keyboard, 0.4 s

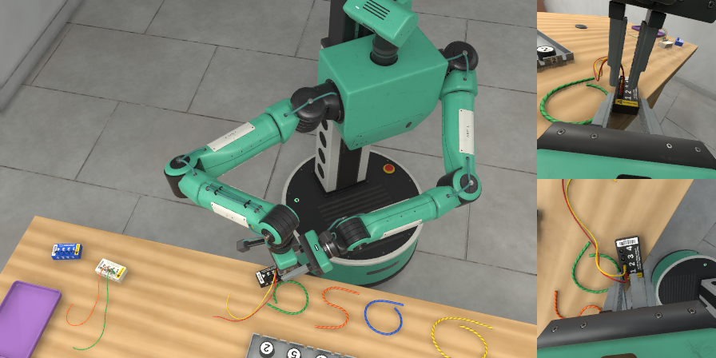R -11 1342 724, 0 100 0, -38 0 93, 13. L -4 1382 739, -89 30 -33, -35 -1 94, 39. Camera 1402, -3 80 60, 100 3 0

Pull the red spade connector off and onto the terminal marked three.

R> f12 L> x10
